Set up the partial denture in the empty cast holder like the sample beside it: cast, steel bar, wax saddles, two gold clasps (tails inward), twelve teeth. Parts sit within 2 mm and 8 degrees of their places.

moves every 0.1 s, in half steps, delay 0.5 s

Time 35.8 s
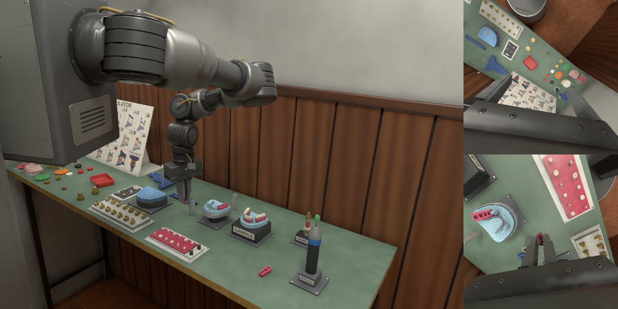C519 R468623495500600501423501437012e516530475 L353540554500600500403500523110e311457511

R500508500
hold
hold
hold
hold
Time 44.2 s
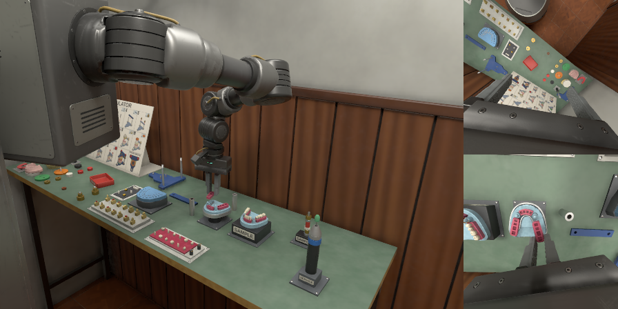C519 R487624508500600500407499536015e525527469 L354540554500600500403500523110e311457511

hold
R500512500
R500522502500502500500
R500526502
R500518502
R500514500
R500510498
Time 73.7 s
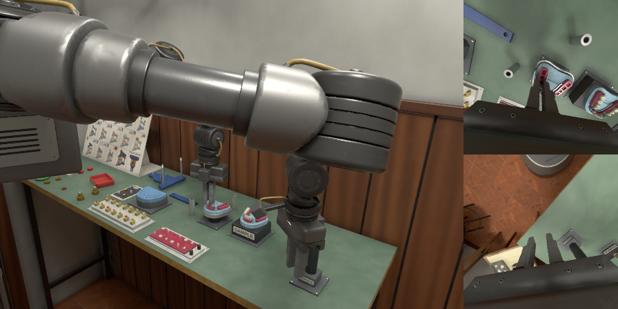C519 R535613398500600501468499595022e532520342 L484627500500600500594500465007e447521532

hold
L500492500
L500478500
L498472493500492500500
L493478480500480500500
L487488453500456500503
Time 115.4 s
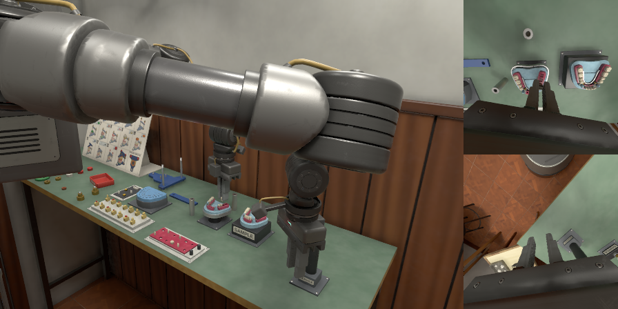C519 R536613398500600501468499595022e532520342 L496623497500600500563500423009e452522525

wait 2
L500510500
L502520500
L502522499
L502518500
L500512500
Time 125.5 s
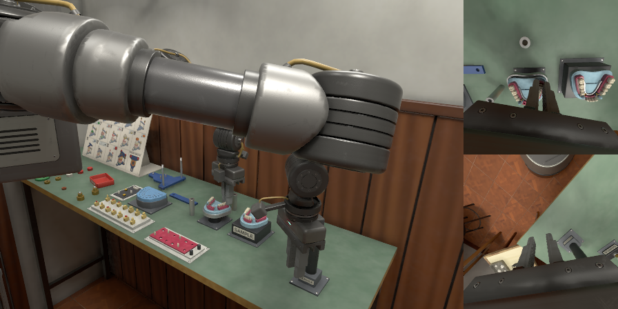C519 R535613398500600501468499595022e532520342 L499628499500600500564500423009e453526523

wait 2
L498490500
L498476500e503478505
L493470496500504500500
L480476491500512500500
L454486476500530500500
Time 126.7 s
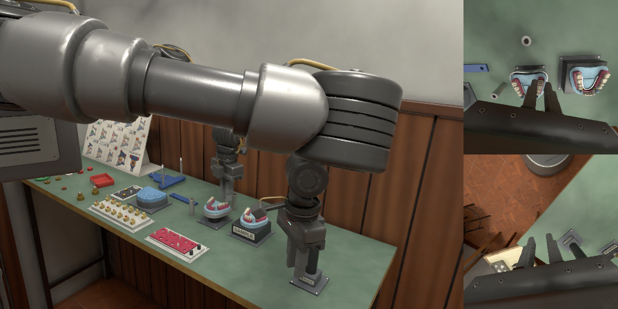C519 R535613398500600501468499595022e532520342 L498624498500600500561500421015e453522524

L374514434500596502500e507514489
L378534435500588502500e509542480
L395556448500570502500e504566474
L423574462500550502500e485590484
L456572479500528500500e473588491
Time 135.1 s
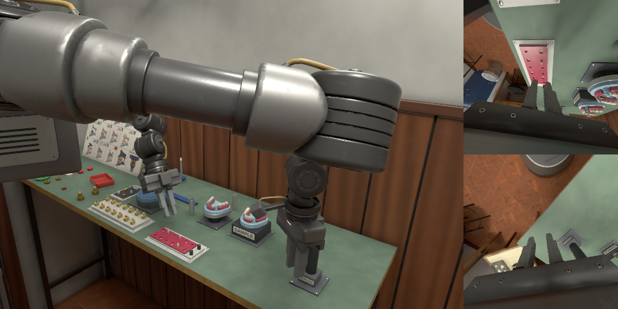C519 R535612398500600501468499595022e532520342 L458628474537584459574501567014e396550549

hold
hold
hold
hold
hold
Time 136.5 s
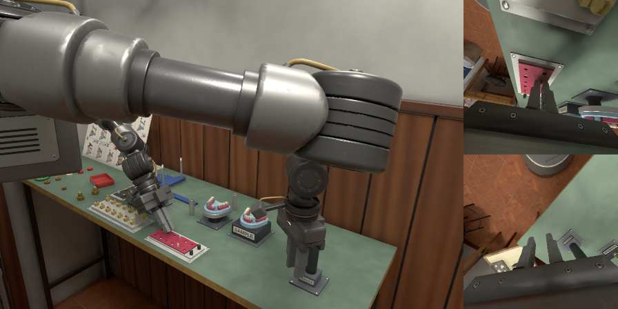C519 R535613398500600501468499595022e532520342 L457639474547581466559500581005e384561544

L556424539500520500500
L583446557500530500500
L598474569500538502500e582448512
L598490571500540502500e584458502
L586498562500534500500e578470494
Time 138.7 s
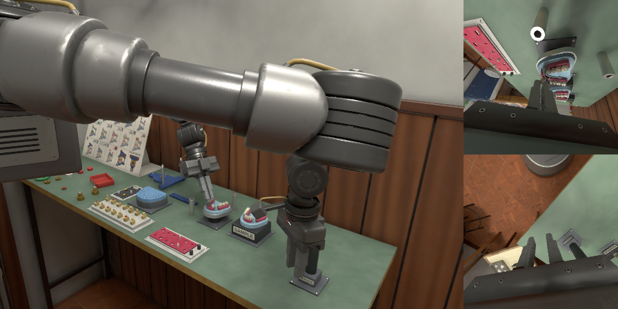C519 R535613398500600501468499595022e532520342 L485623494531581450585500553005e409543549

hold
hold
hold
L500500500500500500510
L500500500500500500505
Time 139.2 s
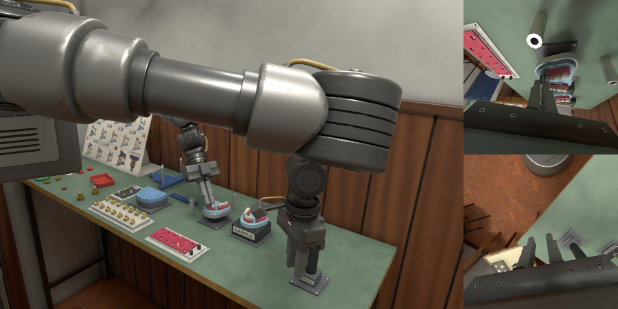C519 R535613398500600501468499595022e532520342 L485626493531581450585500553005e410545547

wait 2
L498492500
L498478500
L498470500500500498505
L499474496
L488486483500494500500
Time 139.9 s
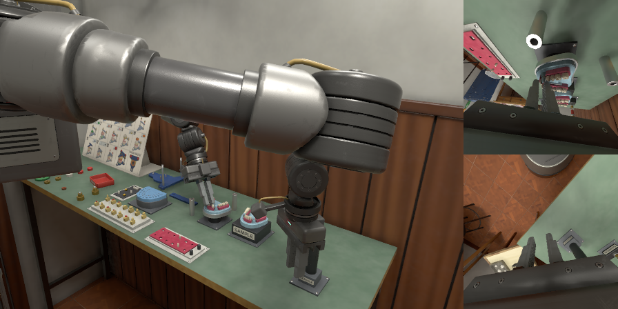C519 R535613398500600501468499595022e532520342 L485626493531581450585500553009e410545547

L475494461500484500500
L455502433500472500500
L438504409500462500500
L430516398500458500500e459552484
L433534403500460500500
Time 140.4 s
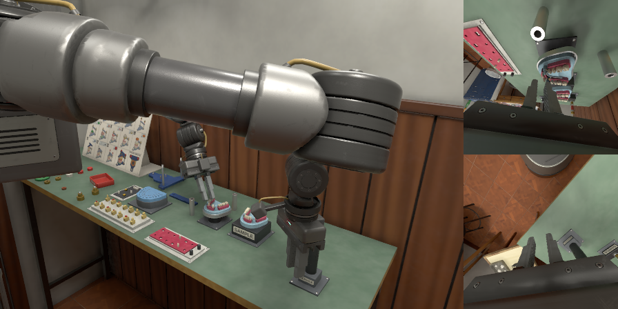C519 R535613398500600501468499595022e532520342 L485622493531581450585500553014e409543548

L449558424500470500500
L469576451500480500500
L485574478
L493558494
L498532500
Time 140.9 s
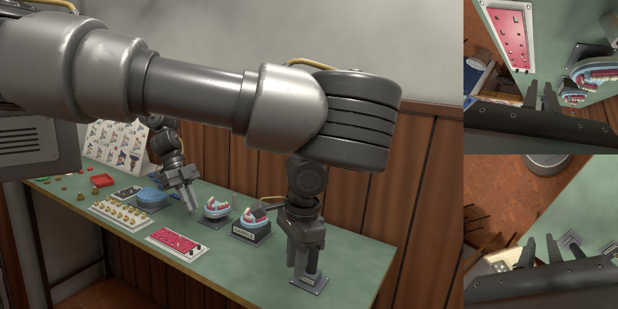C519 R535612398500600501468499595022e532520342 L472623475543581460568500573014e401550547

hold
hold
hold
L500500500
hold
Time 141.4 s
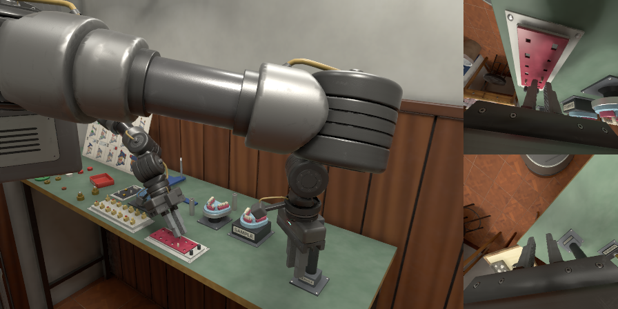C519 R535613398500600501468499595022e532520342 L467638466547581466559500581014e395564540

hold
hold
L498500500500500500492
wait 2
L500500500
L500492500
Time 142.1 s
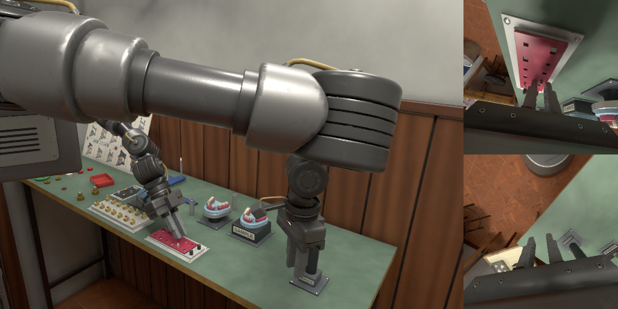C519 R535613398500600501468499595022e532520342 L467639467547581466559500581014e395565539

L500478500500500500497
L503454503
L508428510e520458528
L520416526500502500508
L538422548500506500500
L556446573500510502500
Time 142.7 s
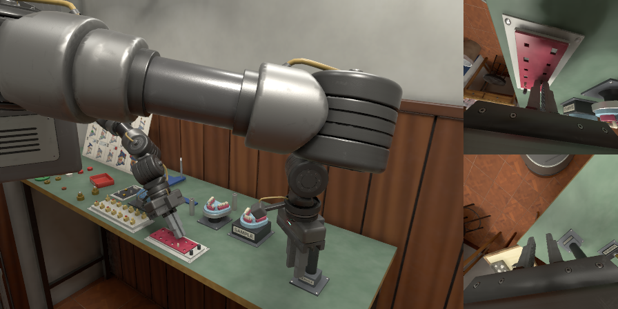C519 R535613398500600501468499595022e531520342 L466639466547581466559500581005e394565539

L570470593500512502500
L571490596500512500500
L563498586500512500500
L545502560500508500500
L526506535
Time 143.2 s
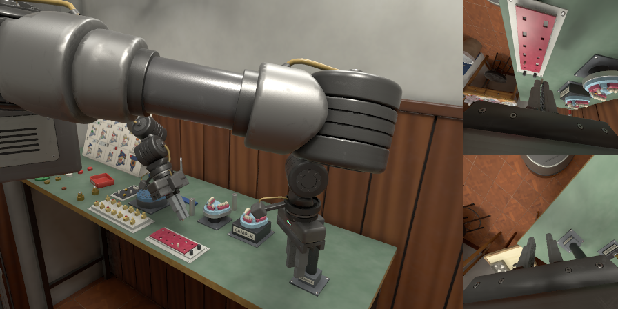C519 R535613398500600501468499595022e532520342 L470624471547581465560499580005e399555545

L511510515
hold
hold
L500500500
hold
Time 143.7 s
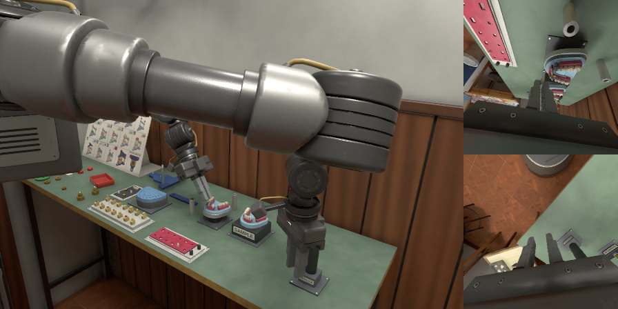C519 R535613398500600501468499595022e532520342 L485620491543581460567500574005e404546549

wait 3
L500510500500504500500
L500520500500506500500
L500524500
L500520500
L498514500
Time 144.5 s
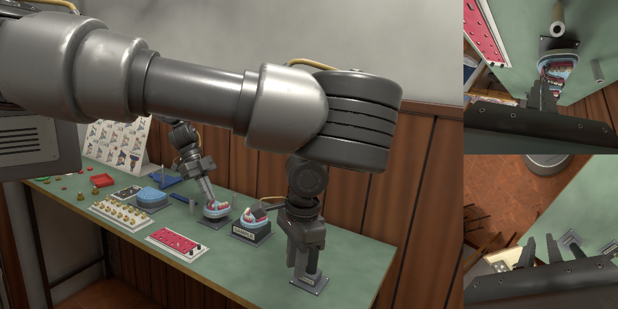C519 R535613398500600501468499595022e532520342 L486621493543581460568500574005e404546549

L498508501
L500504502e501496502
hold
hold
hold
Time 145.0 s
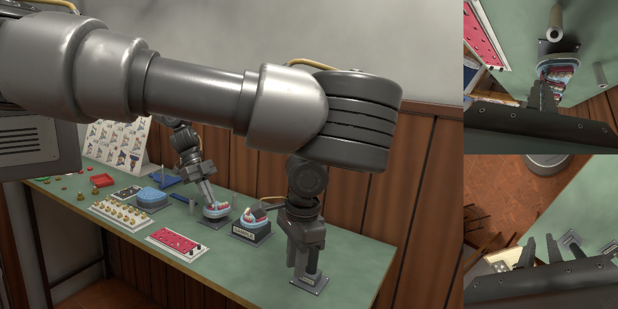C519 R535613398500600501468499595022e532520342 L487625493542581459570500572005e405548547

hold
L498500500500500500510
L498500500500500500505
hold
hold
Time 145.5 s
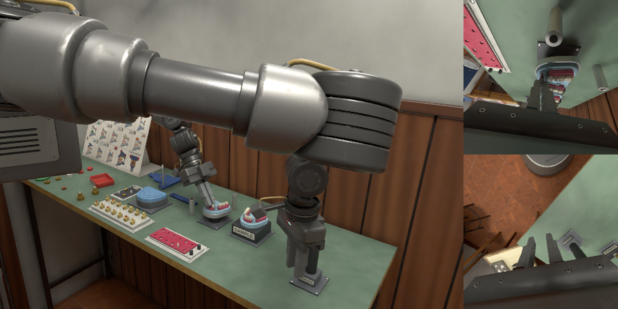C519 R535613398500600501468499595022e532520342 L486626493542581459569500572005e405548548

hold
hold
L500492500
L500480500
L498470493500500500504
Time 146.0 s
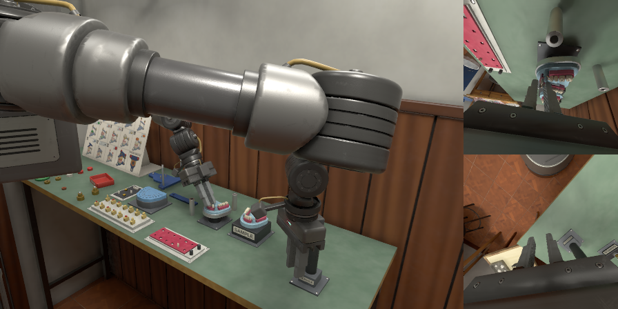C519 R535613398500600501468499595022e532520342 L486626493542581459569500572010e405548548

L492474482500498500500
L479484458500496500500
L460494426500494500500
L446500400500490500500
L436504381500486500500
L437514379500486500500e498556467
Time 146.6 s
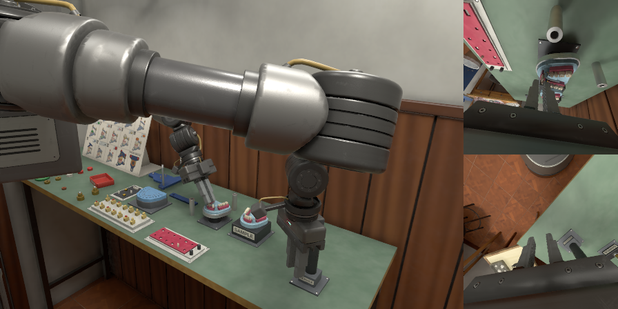C519 R535613398500600501468499595022e532520342 L486623493542581459569500572010e405546548

L441534389500488500500e494568457
L454556412500490500500e485572453
L469576443e474568456
L484574471e473550467
L492560492e481532479
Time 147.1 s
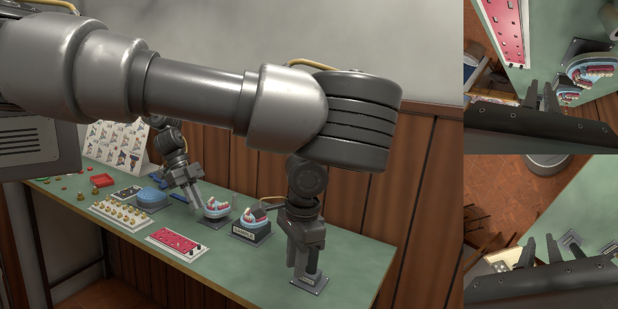C519 R535613398500600501468499595022e532520342 L477622475545581462564500576014e403552546

L498536500e488516489
L500516500e495506497
Le498500500
hold
hold
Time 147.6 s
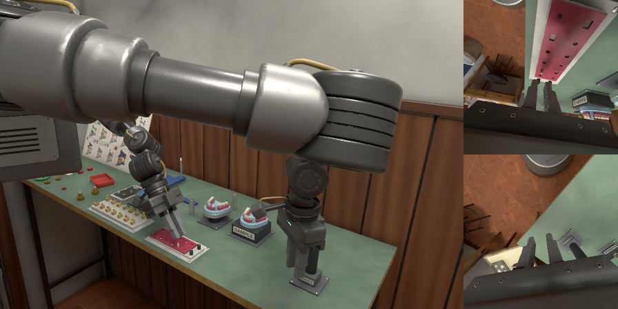C519 R535613398500600501468499595022e532520342 L467635457547581466559500581014e400567536

hold
hold
hold
L500500500500500500493
hold
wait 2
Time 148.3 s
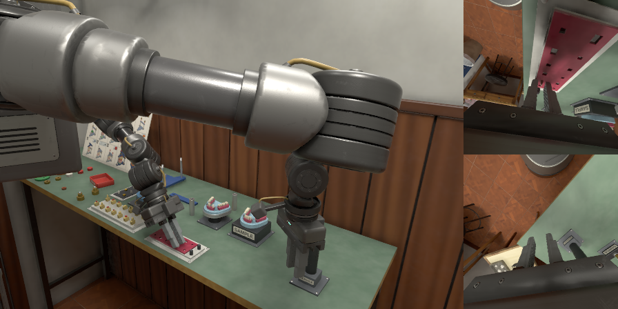C519 R535613398500600501468499595022e532520342 L467639457547581465559500581014e399569534

L500492500
L500480500500500500497
L503458503
L506432510500498500500
L515418524500496500508
L529426550500494500500e525440541
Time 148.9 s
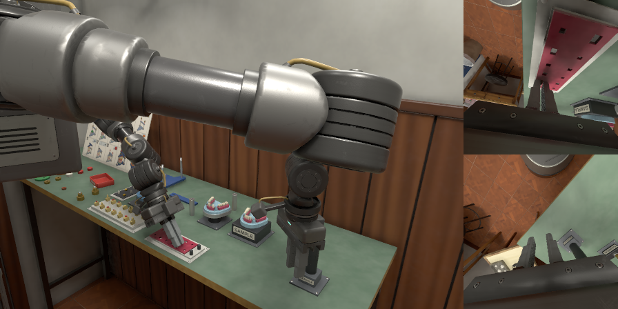C519 R535613398500600501468499595022e532520342 L467639457547581465559500581005e399569534

L545446577500492500500e517438541
L558472599500490500500e505444538
L564490608500488500500e495456530
L565498611500488500500e494464523
L558500601500488500500e498472516
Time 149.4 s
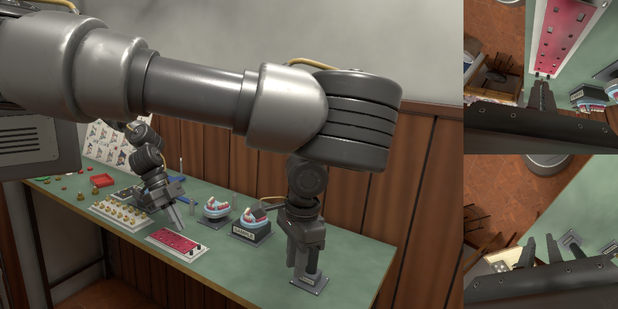C519 R535613398500600501468499595022e532520342 L468626459548581466558500582005e401564538

L544500579
L530502553500494500500
L516502527
L506504510
hold
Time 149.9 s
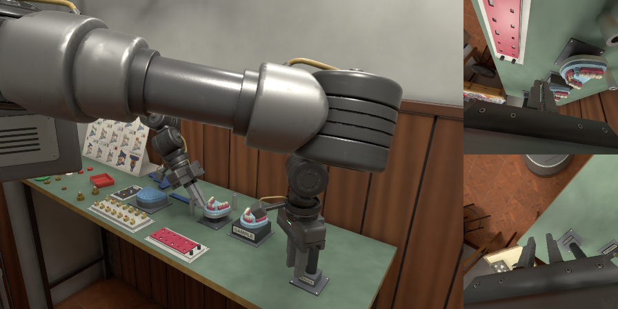C519 R535612398500600501468499595022e532520342 L483621483551581470551500586005e403552546

L499502498
hold
hold
hold
hold
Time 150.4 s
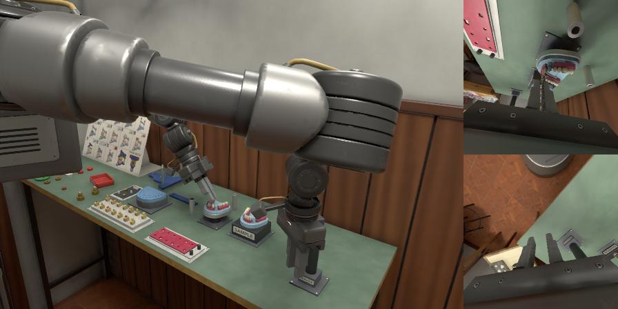C519 R535613398500600501468499595022e532520342 L488621492551581472547500588005e403549548

hold
L500510500
L500520502500502500500
L500524502
L500518502
L500512500
L498508500
L500504500
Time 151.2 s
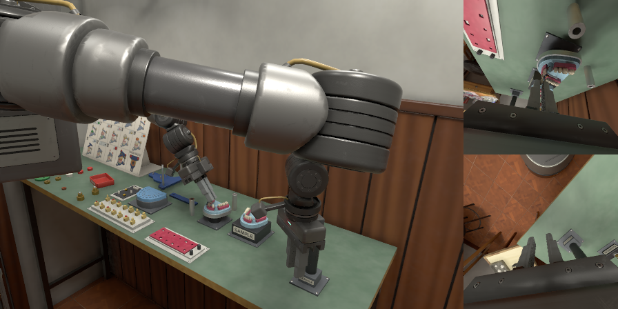C519 R535613398500600501468499595022e532520342 L488622492552581472547500588005e403549547

hold
L500500500
hold
hold
L500500500500500500510
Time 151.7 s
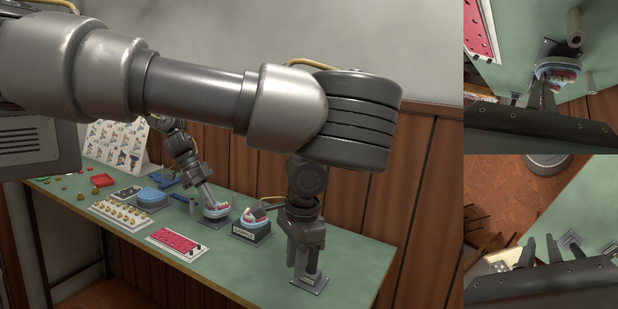C519 R535613398500600501468499595022e532520342 L488626492551581472548500588005e403551546

L500500500500500500505
hold
hold
L500496500
L500482500
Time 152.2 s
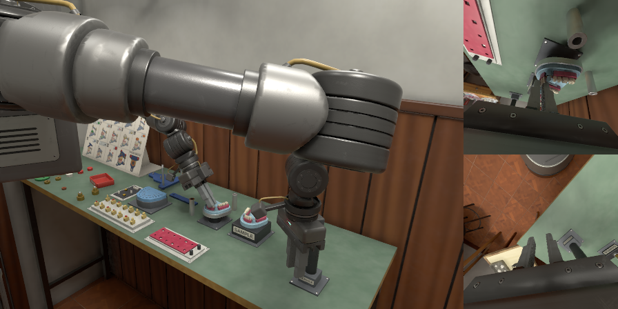C519 R535613398500600501468499595022e532520342 L488626492551581472548500588005e403551546

L502462500501500502500
L507434504509504515500
L516412510519508531500e606412503
L532408522534514556500
L538420530544516573500e722354427
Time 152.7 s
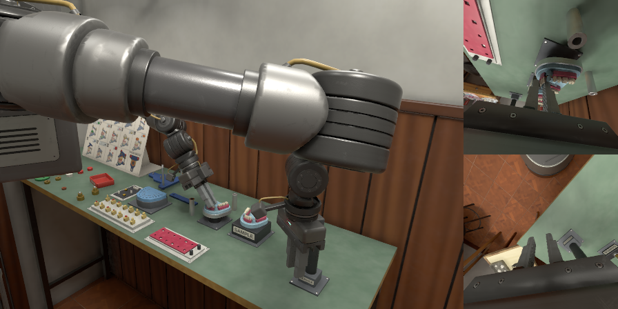C519 R535613398500600501468499595022e532520342 L488626492551581472548500588010e403551546

L534444529543514568500e696368406
L525466525535508550500e641398411
L508486516520504528500e573446444
hold
hold
